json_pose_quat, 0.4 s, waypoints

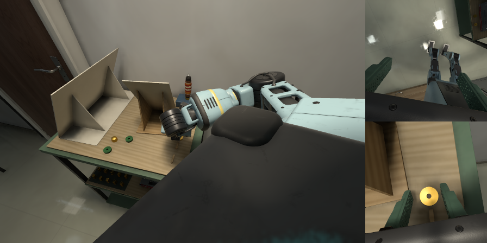R 425 -355 48, 32 -42 -85, -80 -60 -1, 47. L 260 240 388, 0 0 -100, 0 -100 0, 110. Base. Head -46 46. Camera 115 -58 556, 49 -50 -71, -72 -70 0
{"right": {"position": [0.425, -0.355, 0.048], "rotation": [0.121, 0.859, -0.432, 0.248], "gripper": 0.047}, "left": {"position": [0.260, 0.240, 0.388], "rotation": [0.000, -1.000, 0.000, 0.000], "gripper": 0.110}, "base": [0.000, 0.000, 0.000], "head": [-0.800, 0.795]}

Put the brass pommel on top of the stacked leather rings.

{"right": {"position": [0.424, -0.357, 0.028], "rotation": [0.123, 0.857, -0.432, 0.252]}, "left": {"rotation": [0.000, -1.000, -0.001, -0.001]}, "head": [-0.797, 0.794]}
